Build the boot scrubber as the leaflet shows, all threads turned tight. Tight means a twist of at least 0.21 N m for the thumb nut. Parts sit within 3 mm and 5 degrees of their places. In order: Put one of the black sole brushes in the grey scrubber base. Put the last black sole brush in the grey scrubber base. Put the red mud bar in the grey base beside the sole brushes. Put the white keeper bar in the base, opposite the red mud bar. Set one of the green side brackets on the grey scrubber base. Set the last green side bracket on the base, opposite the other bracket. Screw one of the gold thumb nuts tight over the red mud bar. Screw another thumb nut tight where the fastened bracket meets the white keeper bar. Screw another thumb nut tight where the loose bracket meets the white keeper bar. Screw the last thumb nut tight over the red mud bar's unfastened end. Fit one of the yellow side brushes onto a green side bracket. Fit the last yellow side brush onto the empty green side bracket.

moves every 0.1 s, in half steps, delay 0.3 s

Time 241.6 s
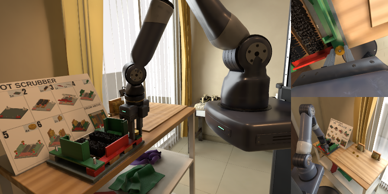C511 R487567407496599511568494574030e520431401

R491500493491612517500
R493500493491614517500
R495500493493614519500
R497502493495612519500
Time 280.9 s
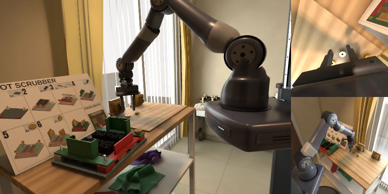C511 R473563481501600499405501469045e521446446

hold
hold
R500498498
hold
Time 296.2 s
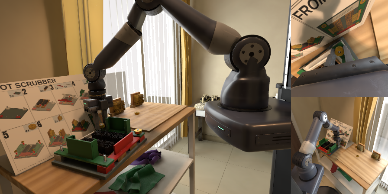C511 R450567432501600501572498570027e507448418

R502498500500612502500
R502498500500612502500
R502498500500612502500
R502498500500614502500
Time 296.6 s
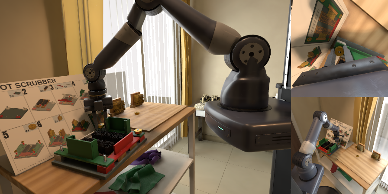C511 R449567432501600501599499513027e507448418

R504498501500612502500
R504498501500614502500
R504498501500612502500
R504498501500610502500
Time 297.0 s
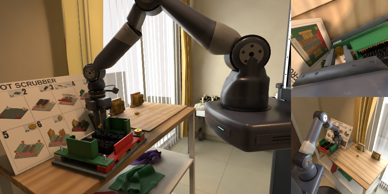C511 R449567432501600501576499435027e506448418

R504498501498610502500
R504498499498614500500
R504498499498614500500
R504498499498612502500
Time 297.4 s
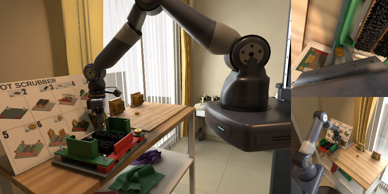C511 R449567432500600500504500400027e507448419

R504498499498612502500
R502498498498610502500
R502498498498612502500
R502498498498610502500
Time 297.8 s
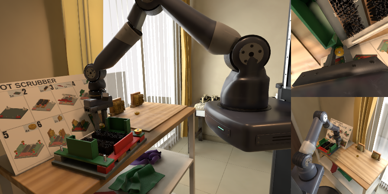C511 R449567432500600501421500438027e507448419

R502498498500612502500
R502498498500614502500
R502498498500614502500
R502498498499612504500
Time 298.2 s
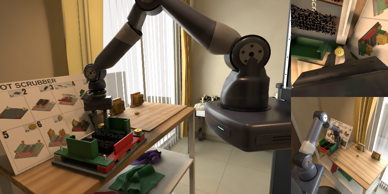C511 R449567432500600501400500506027e507448419

R502498498499612504500
R502498498500612502500
R502498498500606500510
R500498500500568500509
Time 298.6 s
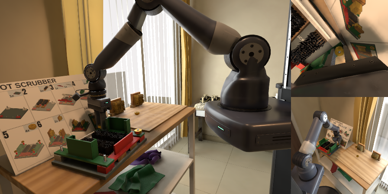C511 R450567432500600501438499578027e507448419

R500498500500528502500
hold
hold
hold
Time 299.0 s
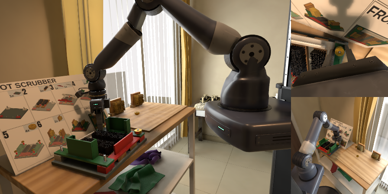C511 R449567432501600501495499600036e507448418

hold
R502500500500454500500
R502500500502406498500
R502498500502388498500
R502498500500390500500
R502498500500390500500
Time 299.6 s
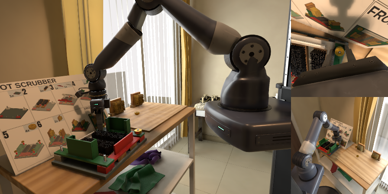C511 R449567432500600501483499599036e507448418

R502498500500388500500
R502498500500388498500
R502498500500386498500
R502500500500386500500
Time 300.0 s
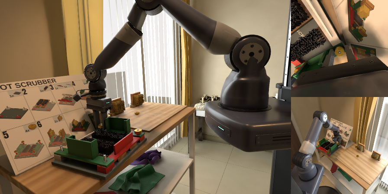C511 R449567432500600501416499554036e507448418

R502500500500386500500
R502498500502388500500
R502498498502388500500
R502498498500390498500
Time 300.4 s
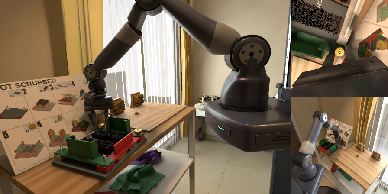C511 R449567432500600500404500473036e507448419

R502498500500388498500
R502498500500388500500
R502498500500388500500
R502498500500386500500
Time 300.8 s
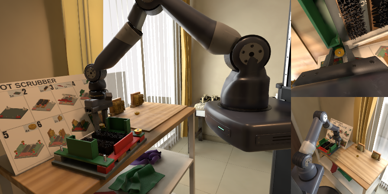C511 R450567432500600500456500410036e507448419

R502500500502388500500
R502498500502388500500
R500498500502390498500
R500498500500390498500
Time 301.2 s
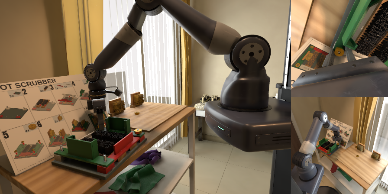C511 R450567432501600500537499407036e507448419

R502500500500386498500
R504498503500388500500
R502498500500390500500
R502498500502388500500
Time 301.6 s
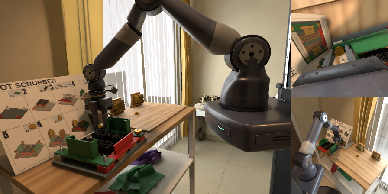C511 R449567432501600501594499465036e506448418

R502498500502396500500
R502498500500436500500
R502498500500478500500
R502500500500496500500
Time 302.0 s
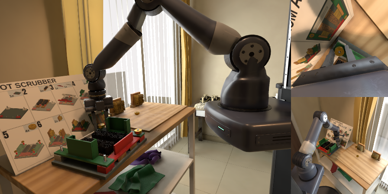C511 R450567432501600501583498555036e507448418

R500498500500500500464
hold
R502498500
hold
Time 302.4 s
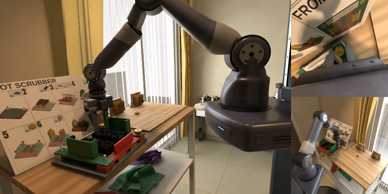C511 R450567432501600501571498570036e507448418

R502500500500508500500
R502500500500546500500
R502500500500588502500
R502500498500606502500
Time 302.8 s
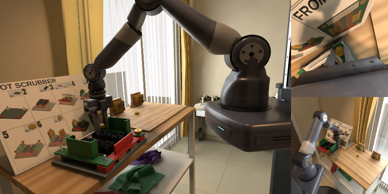C511 R449567432501600501572498570028e507448418

R502500498498612502500
R502500498498612502500
R502500500500610502500
R502500500500612502500
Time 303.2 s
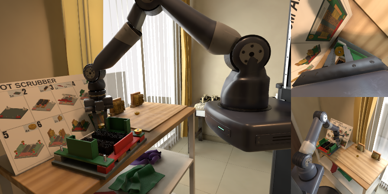C511 R449567432501600501599499513028e506448418

R502500498500610502500
R502500498500614502500
R502500498500612502500
R502500498500610502500
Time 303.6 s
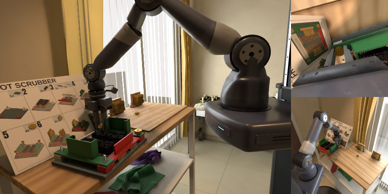C511 R449567432501600501576499435028e506448419

R502500500500612502500
R502500500500612502500
R502500498500614502500
R502500498500610502500
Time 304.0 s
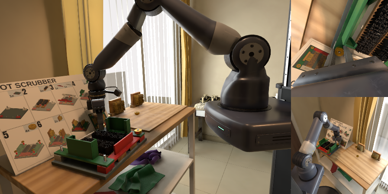C511 R449567432501600500504500400028e506448419

R502500498500612502500
R502500498500612502500
R502500498498612502500
R502500498498610502500
